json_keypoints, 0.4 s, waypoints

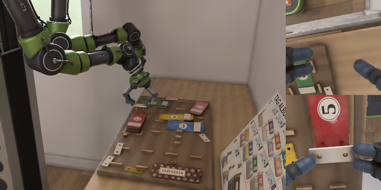R 395 177 83, 1 -1 -100, -100 -1 -1, 45, tips 0 -30 129, 12 31 131, -12 31 131. L 318 469 132, 0 0 -100, 27 96 0, 50, tips 0 34 131, 12 -33 133, -12 -33 133. Base. Camera 638 -930 583, -19 91 -37, 98 21 1
{"right": {"points": [394.3, 177.6, 203.2, 427.7, 177.0, 83.5, 362.8, 176.3, 83.0], "thumb": [0.0, -30.5, 129.0], "index": [11.5, 31.5, 130.9], "middle": [-11.5, 31.4, 130.9]}, "left": {"points": [317.8, 469.1, 251.8, 327.7, 502.8, 131.9, 309.0, 435.1, 131.8], "thumb": [0.0, 34.4, 131.2], "index": [11.5, -32.9, 132.7], "middle": [-11.5, -33.0, 132.7]}, "base": [0.0, 0.0, 0.000]}

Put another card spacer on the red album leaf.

{"right": {"points": [394.4, 178.0, 191.1, 420.3, 177.3, 71.3, 370.3, 176.8, 70.9], "thumb": [0.0, -16.1, 122.6], "index": [11.5, 18.5, 126.8], "middle": [-11.5, 20.4, 127.4]}, "left": {"points": [318.0, 469.1, 251.7, 328.0, 503.0, 131.7, 309.2, 435.1, 131.7], "thumb": [0.0, 34.3, 131.4], "index": [11.5, -33.3, 132.8], "middle": [-11.5, -33.4, 132.7]}, "base": [0.2, 0.2, 0.000]}
